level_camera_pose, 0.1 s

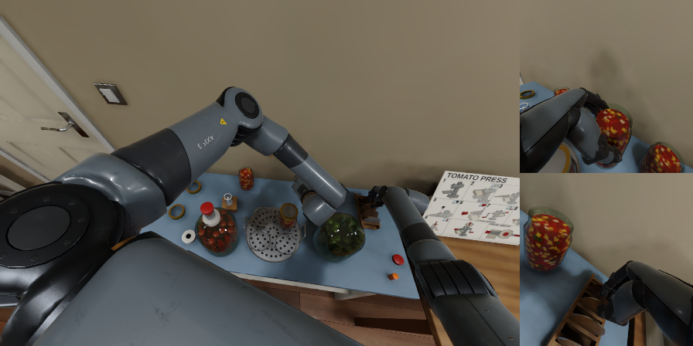R 507 754 400, 1 100 -3, 14 3 99, 15, tips 17 31 124, 25 63 125, 6 62 125, -13 40 67. L 205 626 407, 50 76 42, 64 0 -77, 69, tips 15 -5 124, 28 -91 125, 6 -90 125, -13 -41 58. Base. Head 25 53. Camera 835, 0 80 60, 100 0 0
R627688350501600497514503599015t500500500i500500500m500500500r500500500 L551656352550576542564500423069t500500500i500500500m500500500r500500500 B500500500 E500500

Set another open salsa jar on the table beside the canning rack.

R626690349500600495514505599017m500505502 L550650341551576542563500423054t505461493i498520499m500519497
